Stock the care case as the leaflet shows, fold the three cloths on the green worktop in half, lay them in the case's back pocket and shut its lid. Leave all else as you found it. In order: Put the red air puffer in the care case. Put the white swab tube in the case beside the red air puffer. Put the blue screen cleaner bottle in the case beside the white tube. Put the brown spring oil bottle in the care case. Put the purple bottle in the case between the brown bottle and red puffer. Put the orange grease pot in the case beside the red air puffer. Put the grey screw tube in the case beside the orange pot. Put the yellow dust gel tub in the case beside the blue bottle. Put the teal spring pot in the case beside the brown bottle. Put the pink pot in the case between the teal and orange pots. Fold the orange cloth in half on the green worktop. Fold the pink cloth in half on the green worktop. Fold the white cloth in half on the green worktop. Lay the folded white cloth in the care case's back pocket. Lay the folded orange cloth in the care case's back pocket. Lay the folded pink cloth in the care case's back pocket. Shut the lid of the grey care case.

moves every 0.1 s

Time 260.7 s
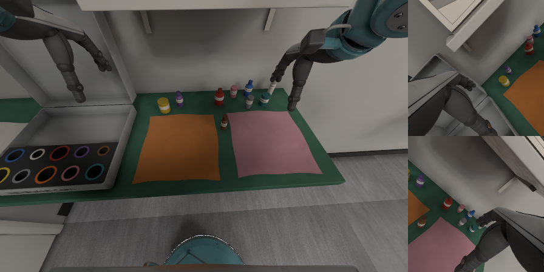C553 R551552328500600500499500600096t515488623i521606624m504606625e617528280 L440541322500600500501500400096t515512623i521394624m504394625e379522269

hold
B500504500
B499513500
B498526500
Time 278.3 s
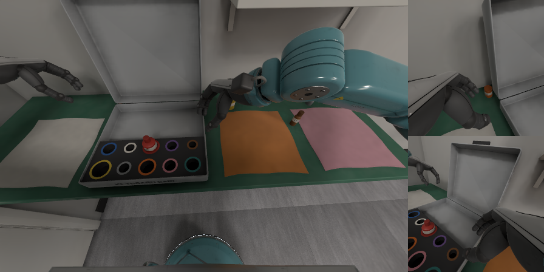C553 R504563314452586486472501596044t515517625i521576625m504576625e603541292 L402562340549587509517500402053t515487624i521419625m504419626e366535242

R544499504500512501500
R544500504500512500500
R544500504500512500500
R544500504500512501500
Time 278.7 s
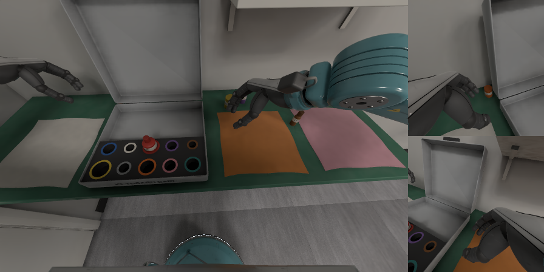C553 R523563317449586495491500600044t515517625i521576625m504576625e618541279 L402562340549587509517500402053t515487624i521419625m504419626e366535242

R544499504500512501500
R544499505500511501500
R544500507500511501500
R543501508499511500500
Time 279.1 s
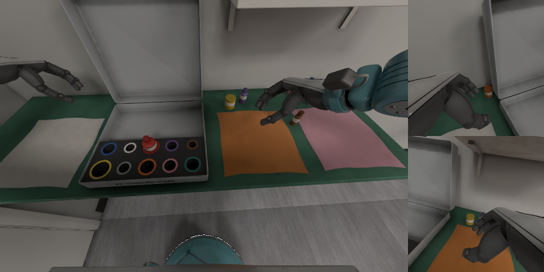C553 R542562320447585504508500600044t515517625i521576625m504576625e629539263 L402562340549587509517500402053t515487624i521419625m504419626e366535242

R543501509500511500500
R543502511500511501500
R542502512500511501500
R542502513500511500500
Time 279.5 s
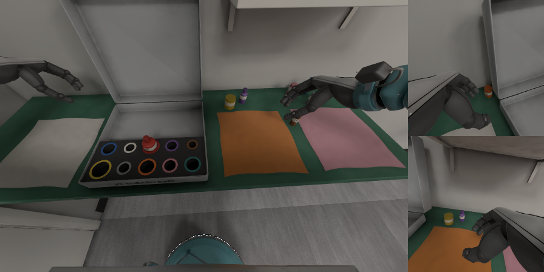C553 R560563325448584513524500597044t515517625i521576625m504576625e634537249 L402562340549587509517500402053t515487624i521419625m504419626e366535242

R541502514500510500500
R541503516501509500500
R541504517501510500500
R540504517500510500500
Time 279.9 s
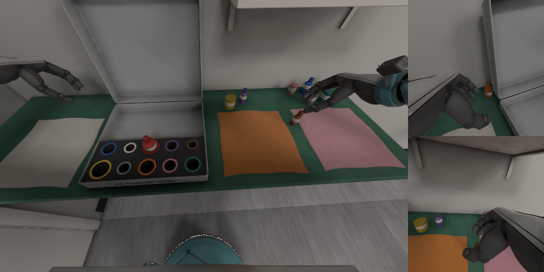C553 R578564332450584521538500593044t515517625i521576625m504576625e636535240 L402562340549587509517500402053t515487624i521419625m504419626e366535242

R540504517500509500500
R540504517500509500500
R540504517500510500500
R540503517501510500500
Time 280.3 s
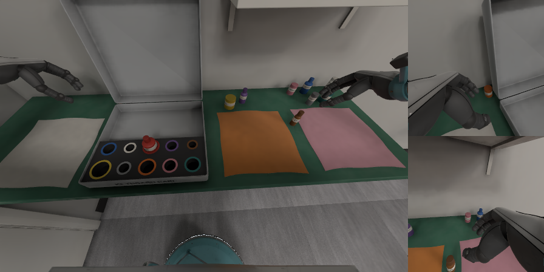C553 R596566340453584527550500587044t515517625i521576625m504576625e636535239 L402562340549587509517500402053t515487624i521419625m504419626e366535242

R540503517501509500500
R540504517500509500500
R540504518500510500500
R540504518501510500500
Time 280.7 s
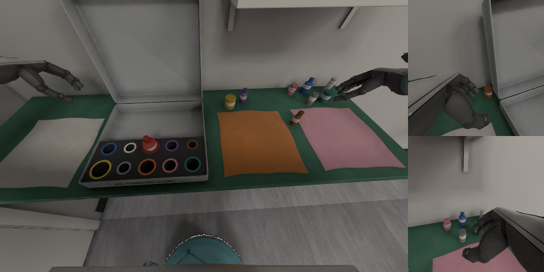C553 R613568348456583534562501579044t515517625i521576625m504576625e636536240 L402562340549587509517500402053t515487624i521419625m504419626e366535242

R539503518501509500500
R537503519501509500500
R535505521500509500500e497503517
R529506524500508500500
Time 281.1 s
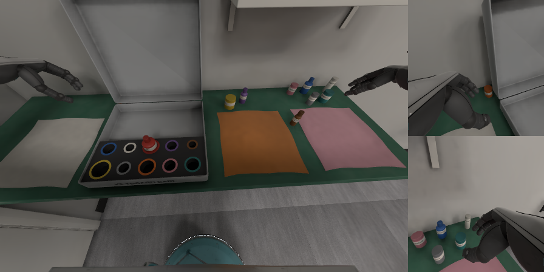C553 R629569356460583539571501570044t515517625i521576625m504576625e635537246 L402562340549587509517500402053t515487624i521419625m504419626e366534242

R523504526501506500500
R516506526500505500500
R511505526500504499500
R507505524
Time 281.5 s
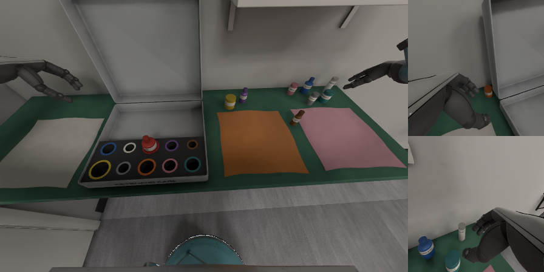C553 R636571368463583541575501566044t515517625i521576625m504576625e631539257 L402561339549587509517500402053t515487624i521419625m504419626e366535241

R504504520501502499500
R502503517
R501502514
R501502510
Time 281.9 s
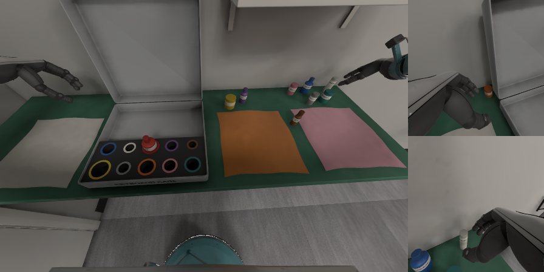C553 R637573374464583543576500565044t515517625i521576625m504576625e628541265 L402561339549587509517500402053t515487624i521419625m504419626e366535241

R501501506500501500500
R501501503
hold
hold
hold
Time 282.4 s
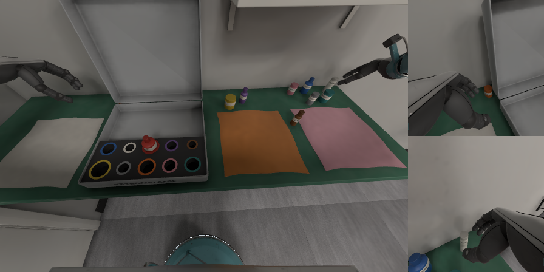C553 R637573376464583543577500564044t515517625i521576625m504576625e627541267 L402561340549587509517500402053t515487624i521419625m504419626e366535242

R499501501
R499503503
R498506506
R496508507
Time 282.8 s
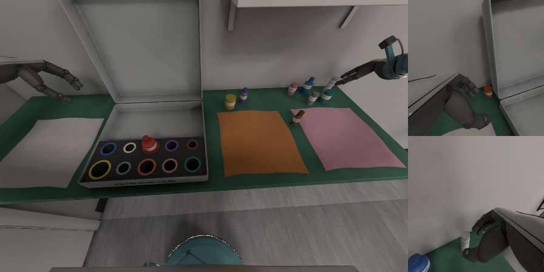C553 R636575377464583543577500564044t515517625i521576625m504576625e626542268 L402561340549587509517500402053t515487624i521419625m504419626e366535242

R496510508
R496510509
R496509508
R497507506
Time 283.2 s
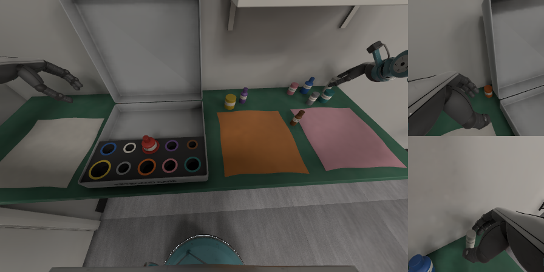C553 R635579381464583543577500564044t515517625i521576625m504576625e623543271 L402561339549587509517500402053t515487624i521419625m504419626e366535242

R498505504
R499503503
hold
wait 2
Rt500506500i500495500m500495500
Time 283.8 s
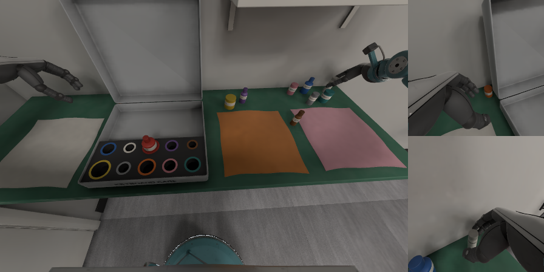C553 R634580382464583543577500564044t515517625i521576625m504576625e622544273 L402561340549587509517500402053t515487624i521419625m504419626e366535242

hold
Rt500506500i500495500m500495500
Rt500505500i500495500m500494500
Rt500505500i500495500m500495500
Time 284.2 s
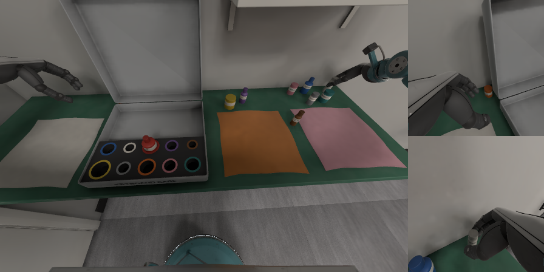C553 R634580382464583543577500564031t515524625i521570625m504570626e622544273 L402561340549587509517500402053t515487624i521419625m504419626e366535242

Rt500505500i500495500m500494500
Rt500505500i500495500m500494500
Rt500505500i500495500m500494500
Rt500505500i500495500m500494500
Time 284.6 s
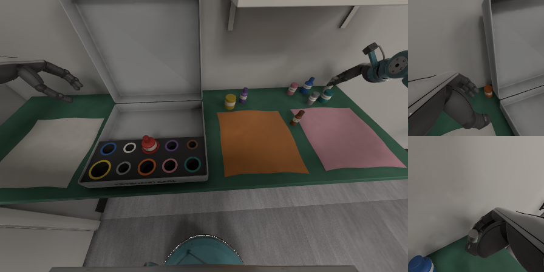C553 R634580382464583543577500564019t516529625i521564626m504562626e622544273 L402561340549587509517500402053t515487624i521419625m504419626e366535242

Rt499500500i500494500m500499500
Rt500504499i500498499m500498499
Rt500509497i500497498m500498498
Rt501514496i499495498m500496498
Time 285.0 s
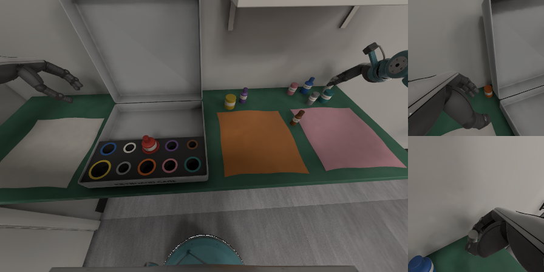C553 R634580382464583543577500564017t515530625i521562625m504561626e622544273 L402561340549587509517500402053t515487624i521419625m504419626e366535242

Rt501512496
Rt501510497i499493498
hold
hold
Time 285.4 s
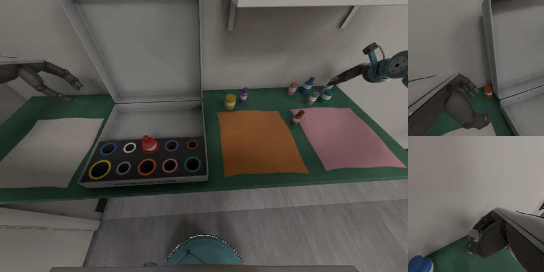C553 R634580382464583543577500564016t516531624i521562625m503561625e622544273 L402561340549587509517500402053t515487624i521419625m504419626e366535242

R500497500
R500493499
R500488495
R500485491500499500500t500507499i500495499m501497499
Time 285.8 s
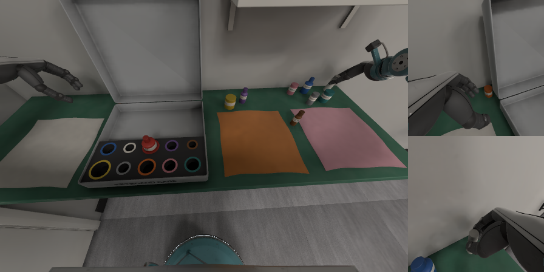C553 R634577381464583543577500564016t516531624i521562625m503561625e623543272 L402561339549587509517500402053t515487624i521419625m504419626e366535241

R501486483500498500500
R500490476500498500500
R501493468500497500500t500508498
R500493462500496500500t500509497i500495498
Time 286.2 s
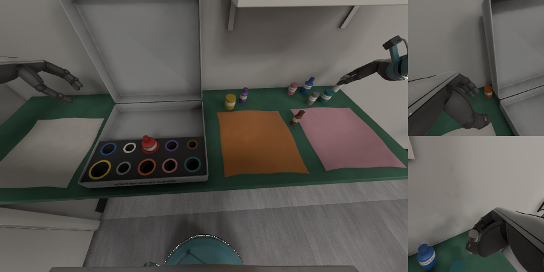C553 R635572371463583542575500566016t515531625i521562626m504561626e629541261 L402561339549587509517500402053t515487624i521419625m504419626e366535241

R498492456500496501500t500510497i500494498m500496498
R494492454500495501500t501511497m500495498
R485492455500492500500
R475491459500490500500
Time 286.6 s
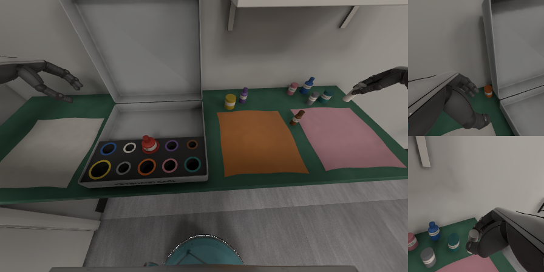C553 R631569352460583540569499572016t515531624i521562625m504561625e636536242 L402561340549587509517500402053t515487624i521419625m504419626e366535242

R466490465499489501500
R460491471499488501500
R457492474499487501500
R456492475499487500500
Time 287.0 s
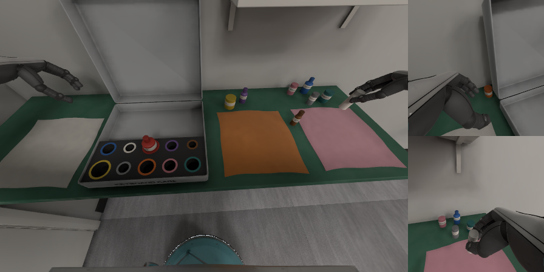C553 R615565338454583532556499583016t515531624i521562625m504561625e637532230 L402561339549587509517500402053t515487624i521419625m504419626e366535242

R456491476500488500500
R456491476500488501500
R455492477499487501500
R455492479499487501500
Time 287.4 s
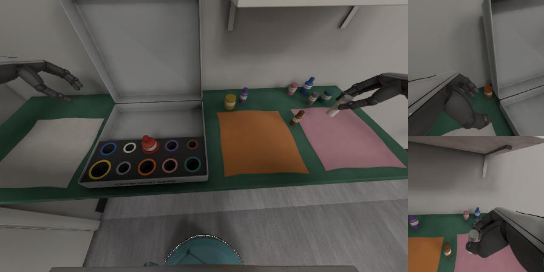C553 R596561327449583523541500591016t515531624i521562625m504561625e637530225 L402561340549587509517500402053t515487624i521419625m504419626e366535242

R453492481500488501500
R452493483500488500500
R452494485500488500500
R451495487500489501500
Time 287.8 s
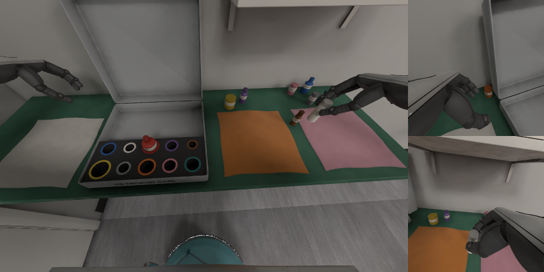C553 R575558319446583514524499597016t515531624i521562625m504561625e637530229 L402561340549587509517500402053t515487624i521419625m504419626e366535242

R450495489500489501500
R450496491500489500500
R450497494500489500500e494509544
R449497495499490501500e489505548
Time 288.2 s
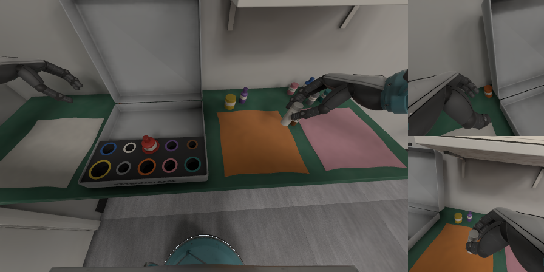C553 R554557315444583505509500600016t515531624i521562625m504561625e635535244 L402561339549587509517500402053t515487624i521419625m504419626e366535242

R449497495500490500500e486507550
R449498495500490500500e480507552
R449498496500490501500
R449497496500490501500
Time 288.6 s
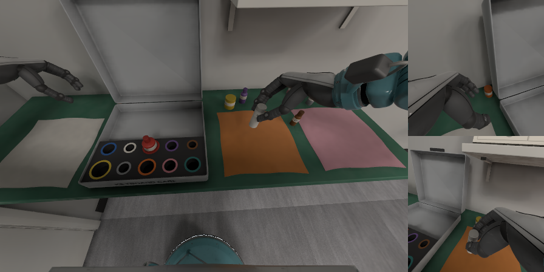C553 R531556312444583497494500600016t515531624i521562625m504561625e627538266 L402562340549587509517500402053t515487624i521419625m504419626e366535242

R449497496500490500500
R449497496500490500500
R449497495500490500500
R449498495500490501500e460497535
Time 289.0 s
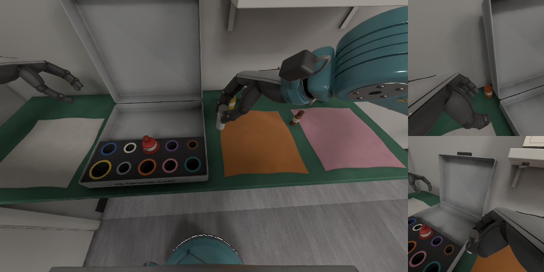C553 R509555310445583488479500598016t515531624i521562625m504561625e611539286 L402562340549587509517500402053t515487624i521419625m504419626e366535242

R449498496501490501500
R449498496501491500500
R449498496500492500500
R449499495500493501500
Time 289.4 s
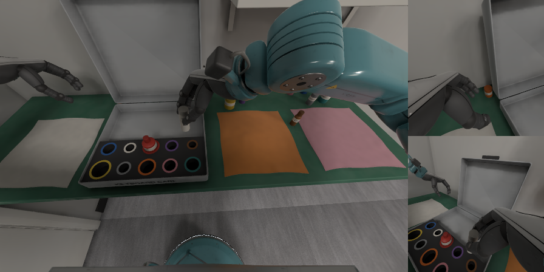C553 R487554308448583480465500594016t515531624i521562625m504561625e591537299 L402562340549587509517500402053t515487624i521419625m504419626e366535242

R449499496500493501500
R450499496500494501500
R453501496500496500500
R456501497501497500500
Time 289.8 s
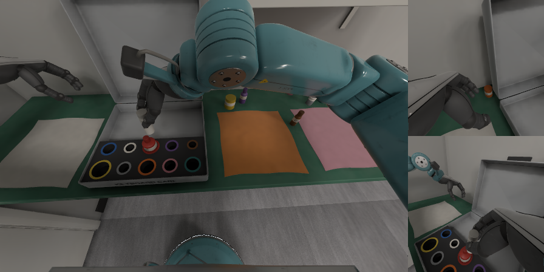C553 R466554306450583475457501590016t515531624i521562625m504561625e571536304 L402562340549587509517500402053t515487624i521419625m504419626e366535242

R461503498501497501500
R466507498500497501500
R474514498500498501500
R481519498
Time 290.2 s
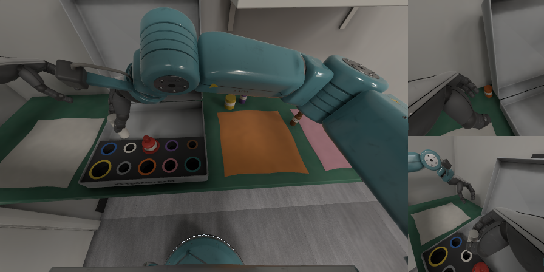C553 R451557304451583474453500588016t515531624i521562625m504561625e557537305 L402562340549587509517500402053t515487624i521419625m504419626e366535242

R490521500
R496521500500499500500
R499518500
R500514500
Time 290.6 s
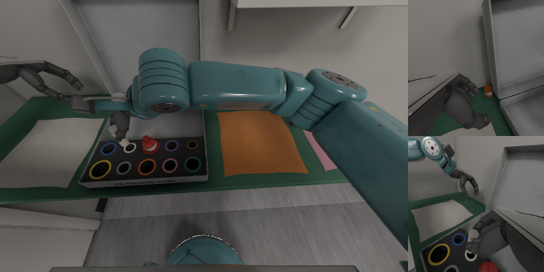C553 R448566304451583473452500588016t515531624i521562625m504561625e555542304 L402562340549587509517500402053t515487624i521419625m504419626e366535242

R501510500
R501507500
R500504500
R500501500500501500500
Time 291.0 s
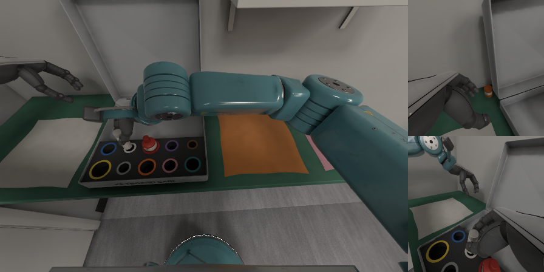C553 R448569304451583473452500588016t515531624i521562625m504561625e555544304 L402562340549587509517500402053t515487624i521419625m504419626e366535242

hold
hold
hold
R499501500502500498500
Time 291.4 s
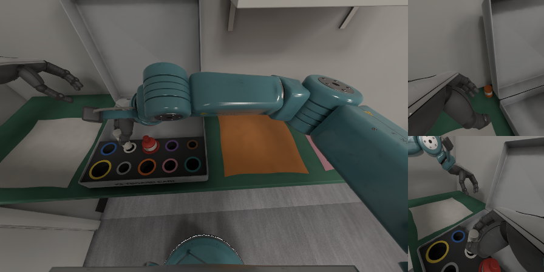C553 R448569304451583474453500588016t515531624i521562625m504561625e555544304 L402562340549587509517500402053t515487624i521419625m504419626e366535242

R499502500503500497500
R500503500
R500503500501500499500
R500503500
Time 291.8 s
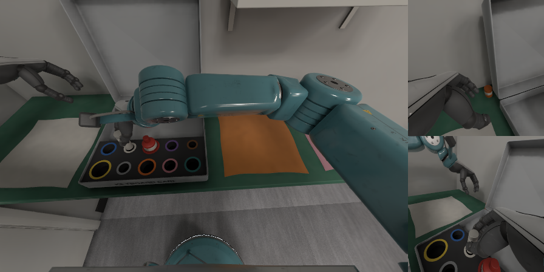C553 R448571304453585476453499588016t515531624i521562625m504561625e554543304 L402562340549587509517500402053t515487624i521419625m504419626e366535242

R500503500
R500503500
R500503500
R500504500
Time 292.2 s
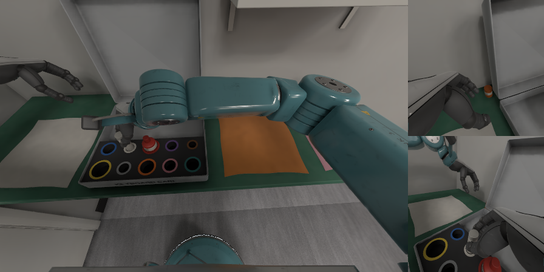C553 R448572304453585476453499588016t515531624i521562625m504561625e554544304 L402562340549587509517500402053t515487624i521419625m504419626e366535242

R500504500
R500505500
R500505500
R500506500
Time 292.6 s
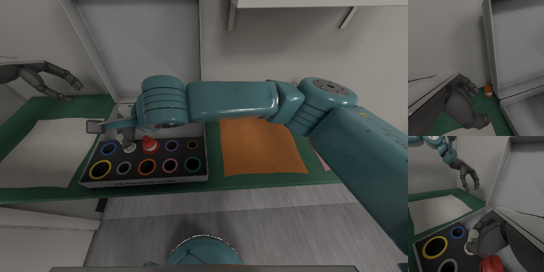C553 R448574304453585476453499588016t515531624i521562625m504561625e554545304 L402562340549587509517500402053t515487624i521419625m504419626e366535242

R500506500
R500505500
R500504500
hold
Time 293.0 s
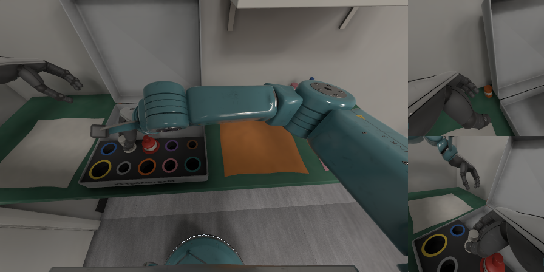C553 R448576304453585476453499588016t515531624i521562625m504561625e554546304 L402562340549587509517500402053t515487624i521419625m504419626e366535242

R500501500
R500501500
Rt502510497i499493498m500496499
hold
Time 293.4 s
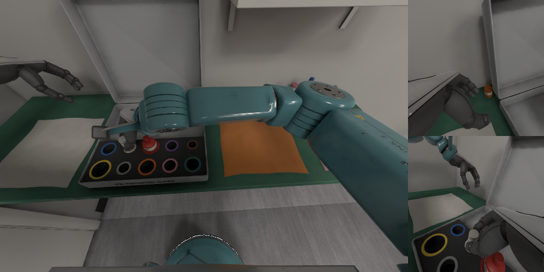C553 R448577304453585476453499588016t516531624i521562625m504561626e554546304 L402562340549587509517500402053t515487624i521419625m504419626e366535242

hold
Rt500505499i500496499m500498499
Rt499500500i501500500m500501500
Rt499499500i500501500
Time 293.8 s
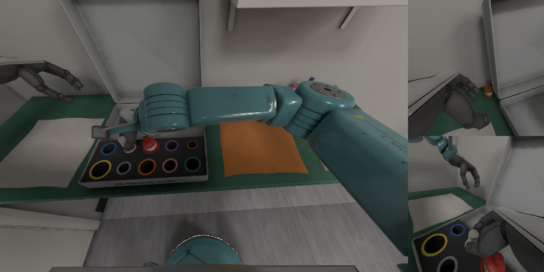C553 R448577304453585476453499588018t516530625i521563626m504562626e554546304 L402562340549587509517500402053t515487624i521419625m504419626e366535242

Rt500499500i500502500m500502500
Rt500498500i500502500m500502500
Rt500497500i500503500m500503500
Rt500492500i500508500m500509500
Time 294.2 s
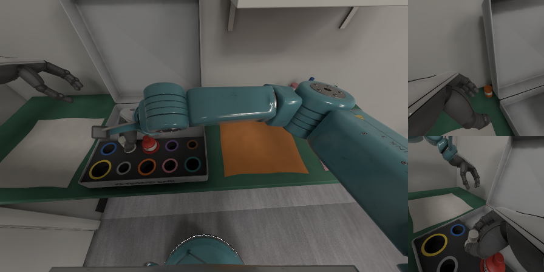C553 R448577304453585476453499588023t515527625i521566626m504565626e554546304 L402562340549587509517500402053t515487624i521419625m504419626e366535242

Ri500508500m500509500
hold
hold
hold
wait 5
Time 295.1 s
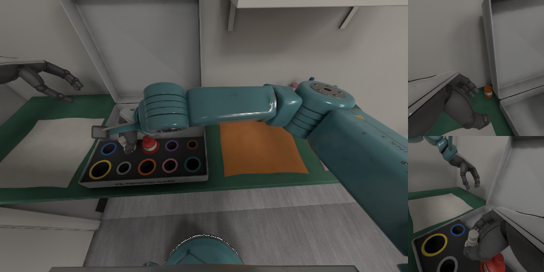C553 R448577304453585476453499588037t516521625i521573626m504573626e554546304 L402562340549587509517500402053t515487624i521419625m504419626e366535242

R501497500t500495500i500504500m501504500
R501492500t500494500i500505500m501505500
R501487500
R502482500
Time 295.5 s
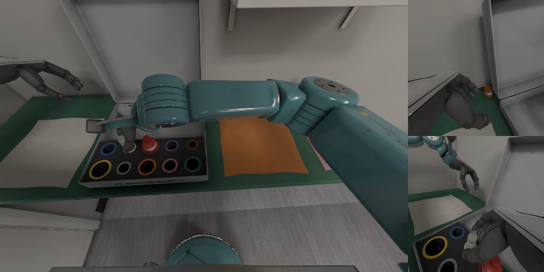C553 R448572304453585476453499588047t515516625i521578626m505578626e555544304 L402562340549587509517500402053t515487624i521419625m504419626e366535242

R506477500
R511474501500501500500
R522478502500503501500
R533483504500505501500
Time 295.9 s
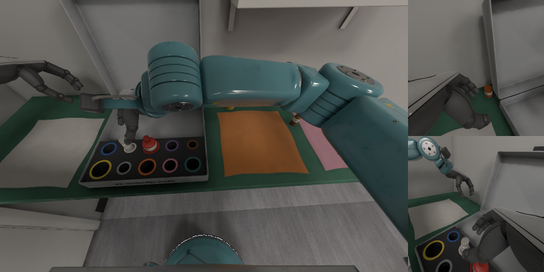C553 R455563305452585478456498590048t515515625i521578626m505578626e559539305 L402562340549587509517500402053t515487624i521419625m504419626e366535242

R543490506499507501500
R549496506499508500500
R552498506499509500500
R553499506499509500500
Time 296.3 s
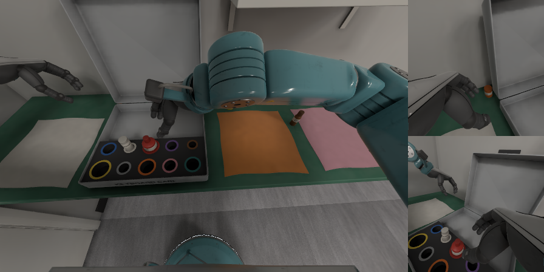C553 R476560308448584484467498595048t515515625i521578626m505578626e578539303 L402562340549587509517500402053t515487624i521419625m504419626e366535242

R552499506499509501500
R552499507499509501500
R553500508499509500500
R552500508499510500500
